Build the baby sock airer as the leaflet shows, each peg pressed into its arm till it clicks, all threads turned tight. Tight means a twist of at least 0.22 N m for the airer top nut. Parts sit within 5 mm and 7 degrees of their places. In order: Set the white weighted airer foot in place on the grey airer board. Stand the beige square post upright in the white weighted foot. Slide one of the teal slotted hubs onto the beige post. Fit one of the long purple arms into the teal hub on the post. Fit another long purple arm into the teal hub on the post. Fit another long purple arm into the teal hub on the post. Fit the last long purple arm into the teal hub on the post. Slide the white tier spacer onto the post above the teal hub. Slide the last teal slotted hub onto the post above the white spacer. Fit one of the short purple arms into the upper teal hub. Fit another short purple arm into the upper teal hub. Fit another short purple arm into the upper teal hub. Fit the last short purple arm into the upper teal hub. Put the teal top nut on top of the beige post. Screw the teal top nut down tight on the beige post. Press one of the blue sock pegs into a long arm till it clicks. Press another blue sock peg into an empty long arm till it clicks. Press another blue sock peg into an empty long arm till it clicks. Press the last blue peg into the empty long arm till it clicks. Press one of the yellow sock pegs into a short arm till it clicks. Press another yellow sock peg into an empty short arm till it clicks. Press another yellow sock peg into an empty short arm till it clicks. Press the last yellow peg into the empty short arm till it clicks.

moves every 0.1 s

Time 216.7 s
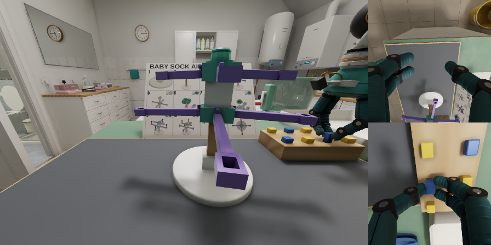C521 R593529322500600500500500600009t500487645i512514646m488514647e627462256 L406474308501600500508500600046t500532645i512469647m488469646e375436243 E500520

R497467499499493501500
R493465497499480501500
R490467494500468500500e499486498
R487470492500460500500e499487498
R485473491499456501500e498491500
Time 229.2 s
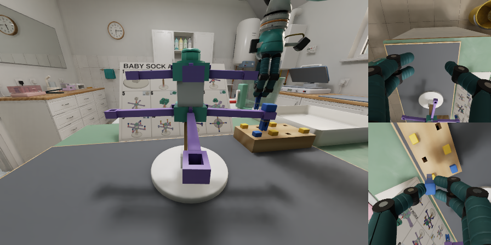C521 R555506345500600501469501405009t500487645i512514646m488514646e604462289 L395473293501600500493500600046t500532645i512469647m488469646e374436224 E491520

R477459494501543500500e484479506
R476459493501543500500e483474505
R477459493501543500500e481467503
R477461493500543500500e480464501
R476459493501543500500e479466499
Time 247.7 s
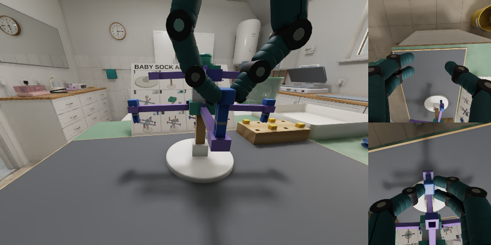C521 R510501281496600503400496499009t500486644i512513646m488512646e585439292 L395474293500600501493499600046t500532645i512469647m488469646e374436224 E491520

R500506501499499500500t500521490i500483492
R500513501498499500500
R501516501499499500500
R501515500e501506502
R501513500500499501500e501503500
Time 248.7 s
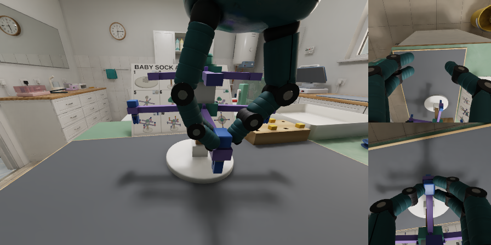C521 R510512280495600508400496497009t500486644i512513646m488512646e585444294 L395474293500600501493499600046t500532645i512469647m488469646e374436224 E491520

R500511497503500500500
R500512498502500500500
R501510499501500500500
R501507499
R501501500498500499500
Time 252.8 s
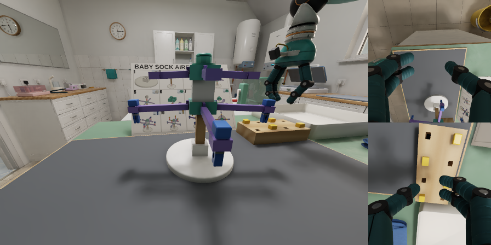C521 R578514349499600499472500596028t500477646i512522646m488522647e612451282 L395473293500600501493499600046t500532645i512469647m488469646e374436224 E491520

R518519537501516499500
R511519526501510499500
R505519515501505499500
R501511506
R500504502
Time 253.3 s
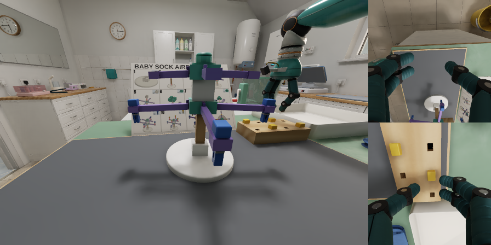C521 R582522359500600500485500599028t500477646i512522646m488522647e604458288 L395473293500600501493499600046t500532645i512469647m488469646e374436224 E491520

hold
R499500500500500500500
R499502500
R499512501
R499524502500500501500
R499527501
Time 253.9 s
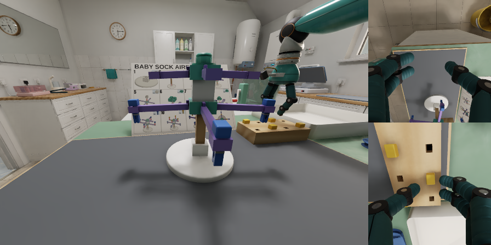C521 R582527360500600500485500599028t500477646i512522646m488522647e604460289 L395473293500600501493499600046t500532645i512469647m488469646e374436224 E491520

R499522500
R499512500
hold
hold
Rt500505500i500497500m500496500
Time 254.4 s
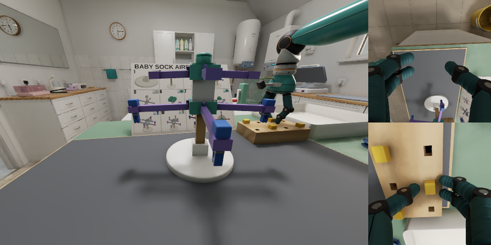C521 R582533360499600500485500599028t500477646i512522646m488522647e604463290 L395473293500600501493499600046t500532645i512469647m488469646e374436224 E491520

Ri500496500m500495500
Rt500505500i500496500m500495500
Rt500505500i500496500m500495500
Rt500505500i500496500m500495500
Rt500505500i500496500m500495500
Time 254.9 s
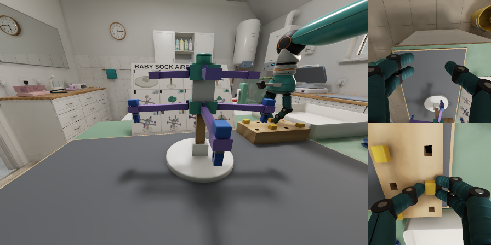C521 R582533360499600500485500599014t500485646i512516646m488515647e604463289 L395473293500600501493499600046t500532645i512469647m488469646e374436224 E491520

Rt500501500i500496501m500499500
Rt500502499i500499500m500498499
Rt500511495i500494497m500491496
Rt500520491i500487494m500485494
R500499500t500525487i500482492m500481491
R500493500t500523488m500481492
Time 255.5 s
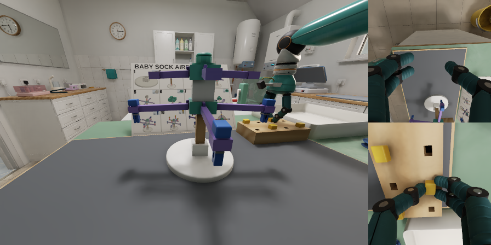C521 R582533360499600500485500599010t500487645i512515646m488514646e604463289 L395473293500600501493499600046t500532645i512469647m488469646e374436224 E491520

R500485501t500517492i500487495m500485494
R500476501t500516493i500488496m500486495e498486499
R499468499500498500500
R494463494500487500500i500488495
R487465487499474500500
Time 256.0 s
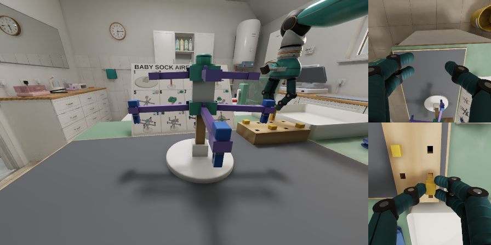C521 R581520359499600500477500597010t500487645i512515646m488514647e604457288 L395474293500600501493499600046t500532645i512469647m488469646e374436224 E491520

R482465483499464500500
R478466480499458501500t500517492i500487495m500485494
R478468478499455501500t500519490i500485494m500483493e504484493
R477468478499454501500t500522489i500483493m500482492
R477468478499455501500t500522488i500482492m500481491
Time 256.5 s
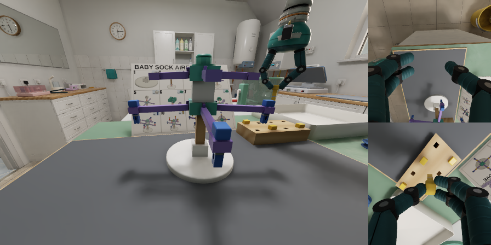C521 R570501348499600499415500553009t500487645i512515646m488514647e607449284 L395474293500600501493499600046t500532645i512469647m488469646e374436224 E491520

R477469478499455502500
R477468479499455502500
R478468479500455501500e497486497
R477469478500454502500
R477470477500454502500
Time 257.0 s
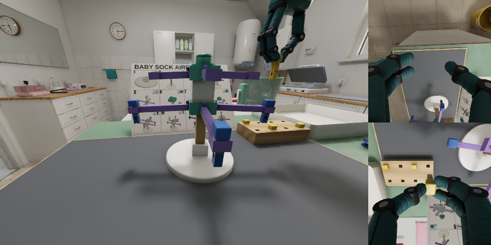C521 R557484336498600498404497471009t500488645i512515646m488513646e606442282 L395474293500600501493499600046t500532645i512469647m488469646e374436224 E491520

R475477477500455502500
R474484476500455502500
R473493474500455502500e494497503
R472498473500455502500e494498503
R474500475500459502500t500519490i500484493m500483492e493500505
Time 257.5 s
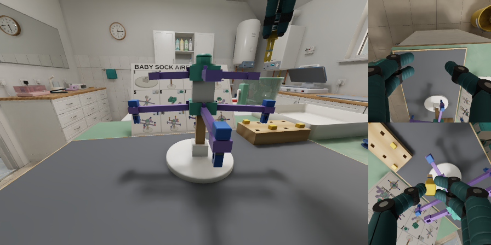C521 R543477322497600497459496409009t500488645i512515646m488513646e603440284 L395474293500600501493499600046t500532645i512469647m488469646e374436224 E491520

R478502479500465502500t500516492i500487494m500485494
R484507485500475501500t500515493i500487495m500486495
R491509491500485501500i500488495
R496507496
hold
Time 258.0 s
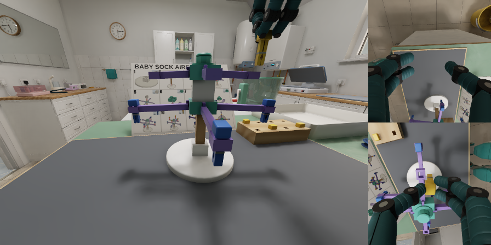C521 R535479314496600496499496400010t500487645i512515646m488514647e602442286 L395473293500600501493499600046t500532645i512469647m488469646e374436224 E491520

R500500500
R500500500500500500500
hold
R501501504500497501500
R501501509501495502500
R501501511501495502500
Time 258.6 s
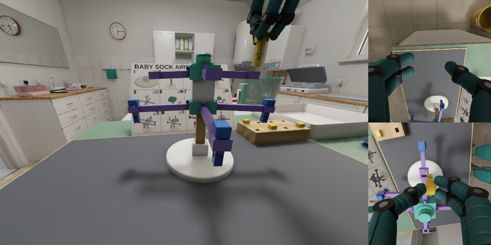C521 R536480317495600496504497400010t500487645i512515646m488514647e602443286 L395473293500600501493499600046t500532645i512469647m488469646e374436224 E491520

R501501510501495501500
R501502506501497501500
R500503502
R500504500
R500504499
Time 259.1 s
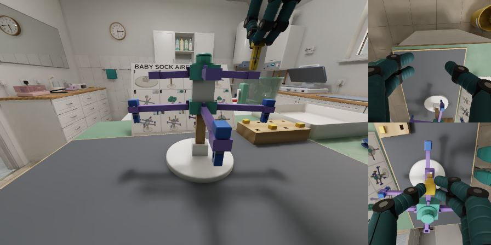C521 R536481319493600497507498400010t500487645i512515646m488514647e602444286 L395473293500600501493499600046t500532645i512469647m488469646e374436224 E491520

R500504500
R500503500
R500504500
R500504500
hold
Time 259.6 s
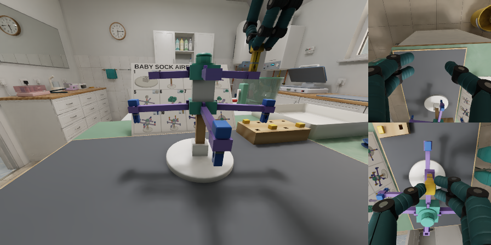C521 R536483319494600497507497400010t500487645i512515646m488514647e602445286 L395473293500600501493499600046t500532645i512469647m488469646e374436224 E491520

hold
hold
R500506500
R499513500500499499500
R500517500500498499500
R500516501501498500500e503504499
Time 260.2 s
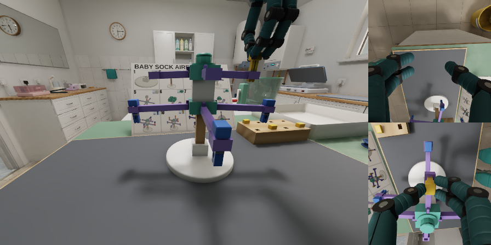C521 R536488319495600497509497400010t500487645i512515646m488514647e603447287 L395473293500600501493499600046t500532645i512469647m488469646e374436224 E491520

R500513501501498501500
R501509501501498501500
R503508501500498502500
R506505500500499504500
R506507500500500504500t500516493i500486494m500485493
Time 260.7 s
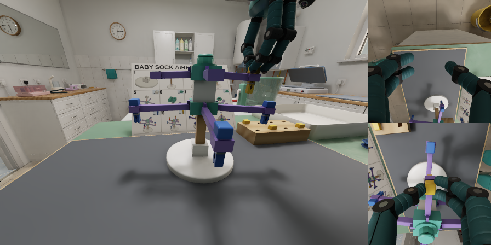C521 R537493319491600498512499401010t500487645i512515646m488514647e606449285 L395474293500600501493499600046t500532645i512469647m488469646e374436224 E491520

R505509500500500503500t500518491i500484493m500483492
R504510500500500502500t500521490i500483493m500481492
R503512500t500522489i500483493m500481492
R502511500499500501500
R501509500499500500500t500523488m500482492
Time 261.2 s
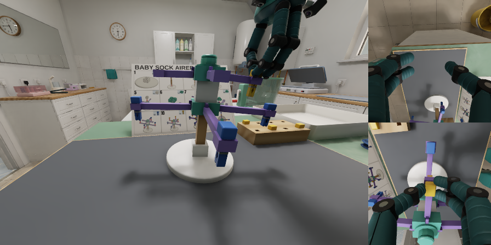C521 R538495320486599499512500401008t500488644i512514645m488513646e609451283 L395474293500600501493499600046t500532645i512469647m488469646e374436224 E491520

R500504500499500498500
R499500501499501496500
R496497501500501495500
R493494500501500494500
R494493500
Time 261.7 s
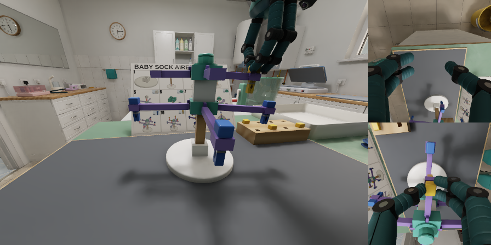C521 R536493319492600498512499401009t500488644i512514646m488513646e605449286 L395474293500600501493499600046t500532645i512469647m488469646e374436224 E491520

R497494500
R500496500t500517492i500487495m500485494
Rt500515493i500488496m500486495
hold
hold
R500502500t500512495i500491497m500489496
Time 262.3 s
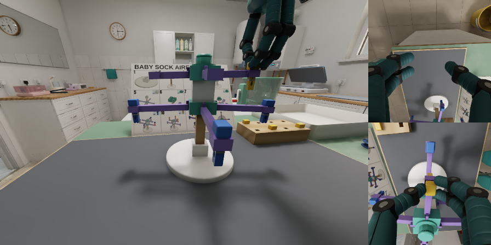C521 R536491319494600498512499401009t500488645i512514646m488514647e604449286 L395474293500600501493499600046t500532645i512469647m488469646e374436224 E491520

R500504500t500504499i500497499m500496499
Rt500499500i500501500m500501500
R500502500t500498500i500502500m500502500
Rt500497500i500503500m500503500
R501499500499501499500t500496500i500504500m500504500
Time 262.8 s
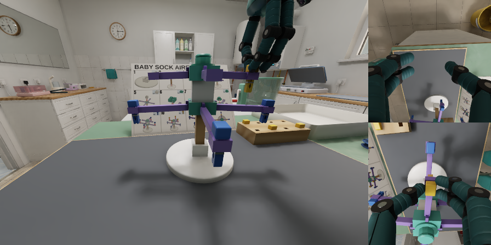C521 R536492319493600498512499401014t500485645i512516646m488516647e604449286 L395474293500600501493499600046t500532645i512469647m488469646e374436224 E491520

R505490499499505499500t500493500i500507500m500506500
R511483498499512499500i500504500
R523486495499526499500t500496500e516488485
R534494492499538499500e525489477
R539499490498543499500t500499500
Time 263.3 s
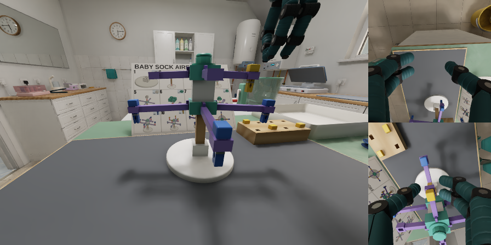C521 R545487317495600499475497403027t500478645i512522646m488522647e610445281 L395474293500600501493499600046t500532645i512469647m488469646e374436224 E491520

R540500491498544498500
R539503493498544498500
R537504497498544498500
R533511506498544498500
R530517516499545498500
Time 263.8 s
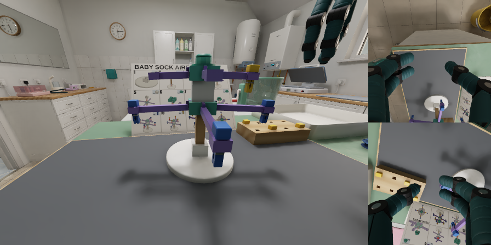C521 R565489316496600499412496453027t500477645i512522646m488522647e622445268 L395474293500600501493499600046t500532645i512469647m488469646e374436224 E491520

R527521522499545499500e505503495
R526523525499544499500
R525524526500544498500
R525525526500544498500
R525525526500544498500
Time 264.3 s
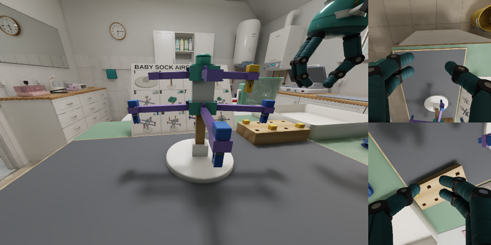C521 R580502329498600499406498534027t500477645i512522646m488522647e623448269 L395474293500600501493499600046t500532645i512469647m488469646e374436224 E491520

R525525526500544499500
R526524525501544499500e496506508
R525524525501544498500e494506509
R523523523501541498500e493508511
R520521520501535499500
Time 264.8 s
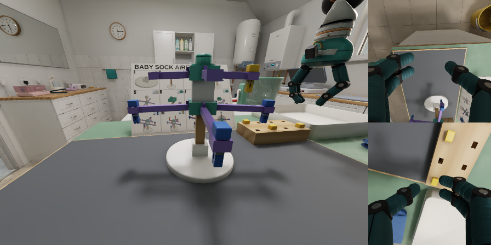C521 R593514343500600500461500592027t500477645i512522646m488522647e620453274 L395473293500600501493499600046t500532645i512469647m488469646e374436224 E491520

R514522514501524499500
R508518509501513499500
R503511503500506500500
hold
hold
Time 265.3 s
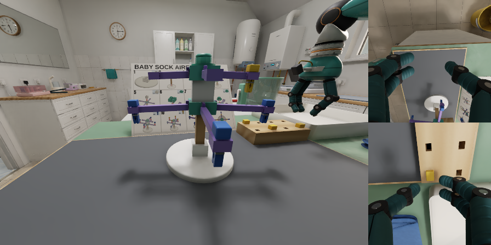C521 R597522347500600500485500599027t500477645i512522646m488522647e619456276 L395474293500600501493499600046t500532645i512469647m488469646e374436224 E491520

R500500500
R500502500
R499513500
R498524500500499500500
R499526500
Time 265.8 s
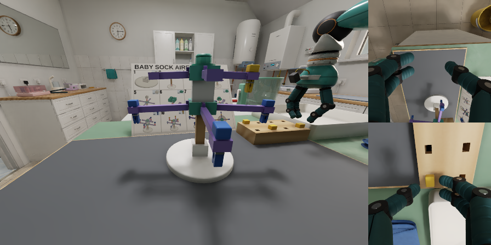C521 R597529347500600500485500599027t500477645i512522646m488522647e619458277 L395474293500600501493499600046t500532645i512469647m488469646e374436224 E491520

R500521500
R500512500
R500504500
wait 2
Rt500505500i500496500m500494499
hold
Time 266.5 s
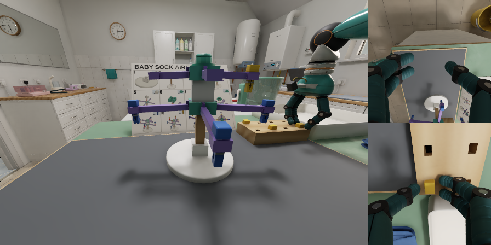C521 R597533347500600500484500599026t500478645i512521646m488521647e618461277 L395474293500600501493499600046t500532645i512469647m488469646e374436224 E491520

Ri500496500
Rt500505500i500496500m500495500
Ri500496500m500496500
Rt500505500i500496500m500496500
Rt500499500i500496500m500501500
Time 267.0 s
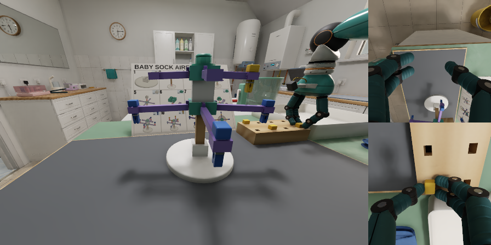C521 R597533347500600500484500599013t500484646i512516646m488515647e618461277 L395474293500600501493499600046t500532645i512469647m488469646e374436224 E491520

Rt500504498i500497499m500497499
Rt500514494i500491496m500490496
Rt500522489i500485493m500483493
R500497500t500523488i500483492m500482492
R500490500m500482492
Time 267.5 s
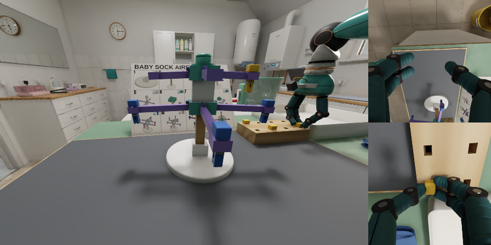C521 R597533347500600500484500599010t500487644i512514646m488514646e618461277 L395474293500600501493499600046t500532645i512469647m488469646e374436224 E491520

R500480500
R500472500t500519491i500485494m500484493
R493468500500504500500t500515494i500488496m500487495e498485499
R480467500500512500500e493484503
R467469499499520499500
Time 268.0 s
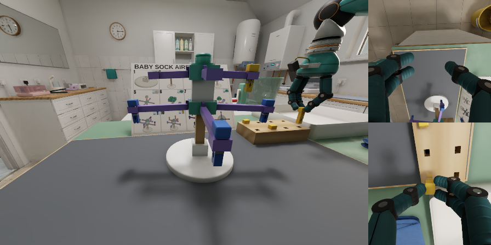C521 R595520347500600500489500599010t500487645i512514646m488514646e618454277 L395473293500600501493499600046t500532645i512469647m488469646e374436224 E491520

R457471500499525499500i500488495
R452476500499528499500t500516493i500487495
R450475500500529499500t500519491i500485494m500485494
R450474499500530499500t500521490i500483493m500483493e475486516
R451474499499530499500t500522488i500482492m500482492e472485515
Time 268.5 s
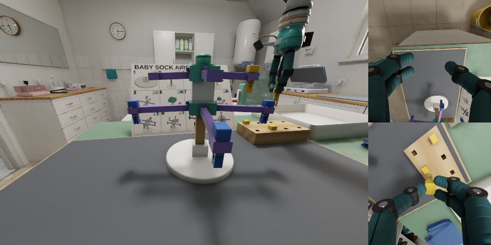C521 R568504346501600499543501591010t500487645i512514646m488514646e607448284 L395474293500600501493499600046t500532645i512469647m488469646e374436224 E491520

R451475500499530499500t500521489
R450474500500529499500
R450476499500529499500
R451475500500530499500
R451475500500530498500e457485510
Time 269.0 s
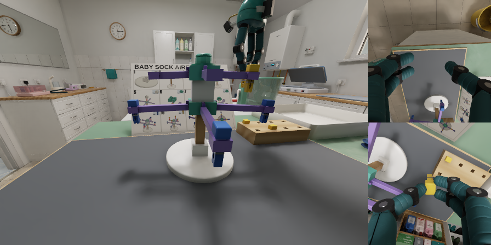C521 R541490346502600496584500554009t500487645i512514646m488514646e588442292 L395474293500600501493499600046t500532645i512469647m488469646e374436224 E491520

R450475499500529498500e454484507
R453477499501527498500e455487505
R459481500501525498500e458491503
R468488500500519499500t500519491i500484493m500484493e467494501
R479498499500512500500t500516492i500486494m500485494
